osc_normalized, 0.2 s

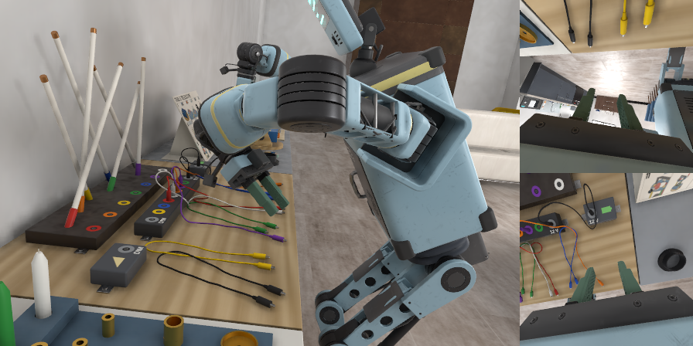R 478 -349 249, 10 1 -100, 1 -100 -1, 42. L 316 329 152, -70 33 -64, -43 -91 -1, 41. Base. Camera 326 1054 421, 4 -96 -27, -99 -7 9

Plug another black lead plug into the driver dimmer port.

[0.000, 0.000, 0.000, 0.000, 0.000, 0.000, 0.24, 0.000, 0.000, 0.000, 0.000, 0.000, 0.000, 0.26, 0.006, 0.182, 0.000]
